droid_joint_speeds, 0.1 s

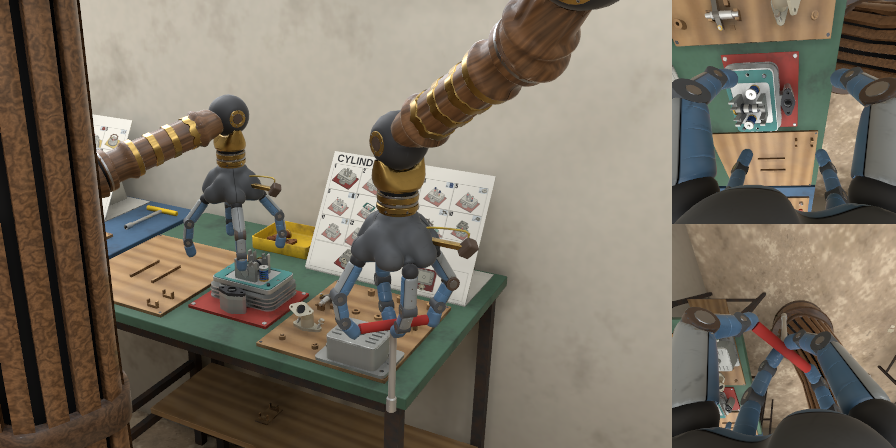R joints 74 91 -147 138 42 -56 -75, 314 -353 238, 0 0 -100, -91 42 0, 103, tips 0 -61 178, 14 0 178, 0 61 178, -13 0 178. L joints -14 -15 9 120 2 -104 69, 417 223 154, 1 0 -100, -46 -89 -1, 167, tips 0 94 179, 94 0 179, 0 -92 179, -93 0 179. Torso joints 663. Base. Camera -441 -1088 807, 61 70 -36, 75 -66 0

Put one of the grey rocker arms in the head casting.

[0.00, 0.00, 0.00, 0.00, 0.00, 0.00, 0.00, 0.55, 0.000, 0.000, 0.000, 0.000, 0.000, 0.000, 0.000, 0.000, 0.000, 0.000, 0.000, 0.000, -0.12, 0.25, -0.03, -0.21, -0.05, -0.05, -0.37, 0.22, 0.000, -0.044, -0.003, -0.046, 0.000, -0.002, 0.000, 0.044, -0.003, 0.041, 0.000, -0.003, 0.000, 0.000, 0.000, 0.00]
